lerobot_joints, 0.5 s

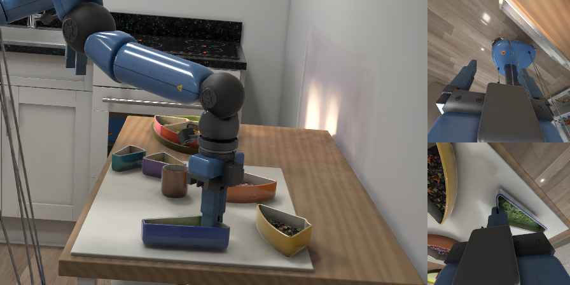R joints 62 23 62 0 -84 4, 312 -643 47, 1 0 -100, -91 -42 -1, 4. L joints 5 -20 130 0 -110 -5, 300 235 155, 0 0 -100, 0 -100 0, 94. Torso joints 845. Base. Camera -208 -1668 505, 43 86 -27, 90 -43 8
{"right_j1.pos": 61.7, "right_j2.pos": 22.7, "right_j3.pos": 61.6, "right_j4.pos": 0.3, "right_j5.pos": -84.3, "right_j6.pos": 3.7, "right_grip.pos": 4, "left_j1.pos": 5.0, "left_j2.pos": -20.2, "left_j3.pos": 130.0, "left_j4.pos": 0.0, "left_j5.pos": -109.9, "left_j6.pos": -5.0, "left_grip.pos": 100, "t1.pos": 844.9, "forward.pos": 0.0, "left.pos": 0.0, "turn_left.pos": 0.0}

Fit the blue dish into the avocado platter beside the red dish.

{"right_j1.pos": 61.7, "right_j2.pos": 21.5, "right_j3.pos": 74.0, "right_j4.pos": 0.3, "right_j5.pos": -95.6, "right_j6.pos": 3.7, "right_grip.pos": 0, "left_j1.pos": 4.8, "left_j2.pos": -20.1, "left_j3.pos": 130.0, "left_j4.pos": 0.0, "left_j5.pos": -109.9, "left_j6.pos": -4.9, "left_grip.pos": 100, "t1.pos": 845.0, "forward.pos": -0.1, "left.pos": 0.0, "turn_left.pos": 0.0}
